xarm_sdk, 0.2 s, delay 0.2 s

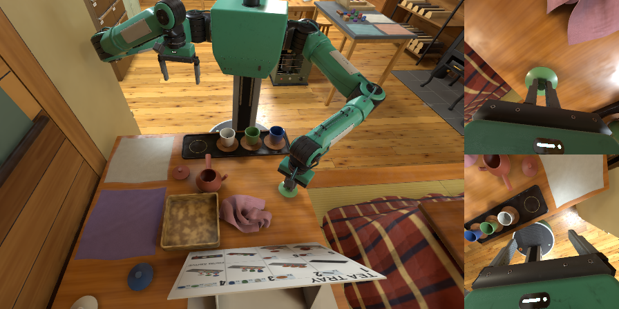R 461 -197 313, 0 0 -100, 0 -100 0, 110. L 678 256 47, -1 0 -100, -50 -86 1, 16. Base. Camera 1134 102 725, -64 -10 -76, -17 98 2
right.set_servo_cartesian([460.8, -196.8, 313.5, 180.0, 0.1, 0.0])
right.set_gripper_position(850)
left.set_servo_cartesian([677.8, 255.5, 47.2, 179.7, 0.3, -30.1])
left.set_gripper_position(126)
base.move(0.0, 0.0, 0.0)

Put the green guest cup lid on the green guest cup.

right.set_servo_cartesian([460.6, -196.7, 313.5, 180.0, 0.0, 0.0])
left.set_servo_cartesian([669.5, 248.9, 77.4, 179.7, 0.4, -30.1])
left.set_gripper_position(81)
